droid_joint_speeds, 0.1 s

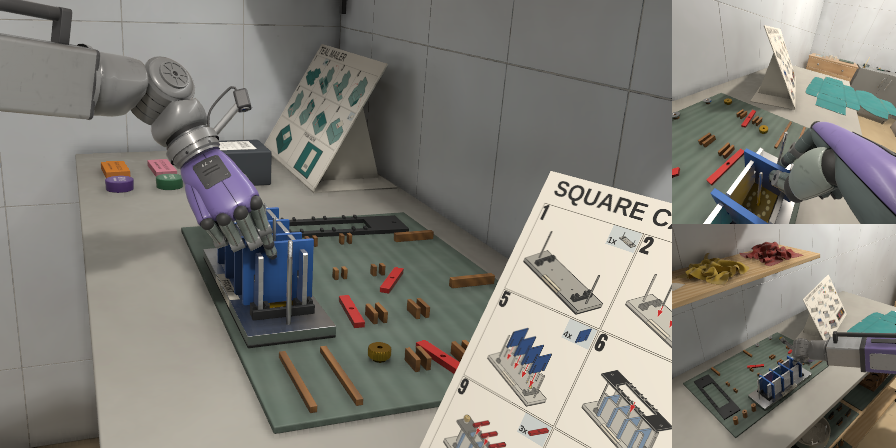R joints -17 80 93 -42 -74 129, 688 56 907, 44 3 -90, -4 -100 -5, 0, tips 20 42 123, 19 57 121, 7 33 71, -8 29 64, -17 31 56. Torso joints 690. Base. Camera 373 -748 1229, 43 84 -32, 90 -44 4

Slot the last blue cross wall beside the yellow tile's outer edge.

[0.00, 0.06, -0.007, 0.01, -0.04, -0.04, 1.00, -0.016, 0.001, 0.008, 0.000, 0.000, 0.000, 0.000, 0.000, 0.000, 0.000, 0.000, 0.000, 0.000, 0.000, 0.000, 0.001, 0.000, 0.000, 0.00]
